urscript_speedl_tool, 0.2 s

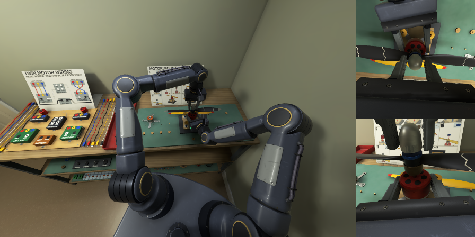R 91 600 500, -32 26 91, 94 0 33, 57. L 91 519 497, 0 100 0, -100 0 -8, 37. Base. Head 20 52. Camera 715, 0 79 62, 100 0 0

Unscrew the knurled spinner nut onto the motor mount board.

speedl(in_tool([0.000, 0.000, 0.000, 0.00, 0.00, 0.00]), a=5) # right
rq_move(145) # right
speedl(in_tool([0.002, -0.002, -0.001, 0.00, -0.02, 2.16]), a=5) # left
rq_move(170) # left
set_base([0.000, 0.000, 0.00])
set_head([0.00, 0.00])
